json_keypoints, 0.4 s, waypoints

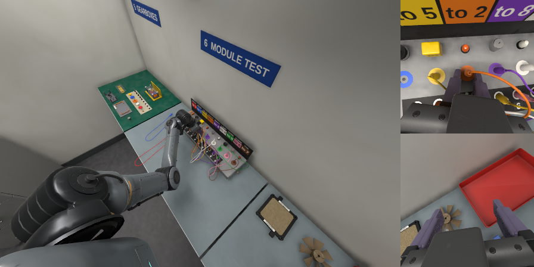R 453 -431 223, 68 -30 -67, -41 -91 0, 94. L 555 478 62, 48 -13 -87, -26 -97 1, 25. Base. Head 50 55. Camera 206 56 801, 37 45 -82, 77 -64 0
{"right": {"points": [372.3, -394.5, 303.9, 476.6, -378.8, 223.2, 430.3, -482.9, 223.6]}, "left": {"points": [498.1, 494.5, 166.7, 549.3, 456.8, 62.4, 561.0, 500.0, 62.2]}, "base": [0.0, 0.0, 0.000], "head": [0.881, 0.956]}

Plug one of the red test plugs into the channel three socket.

{"left": {"points": [452.7, 500.8, 224.7, 504.2, 474.0, 117.4, 519.4, 515.6, 123.6]}}
